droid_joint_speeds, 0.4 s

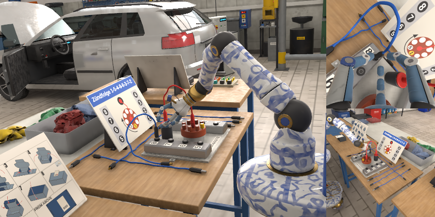R joints 20 44 -25 96 93 56 -37, 633 -237 959, 73 27 -62, 38 -92 5, 34, tips 0 -26 147, 22 13 147, -21 12 147. Torso joints 544. Base. Camera -28 1111 1496, 42 -86 -30, -91 -41 -9

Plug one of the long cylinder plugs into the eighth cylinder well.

[-0.25, -0.02, -0.23, -0.60, -1.21, 0.43, 0.16, 0.76, 0.000, 0.000, 0.000, 0.000, 0.000, 0.000, 0.000, 0.000, 0.000, 0.000, 0.000, 0.000, 0.002]
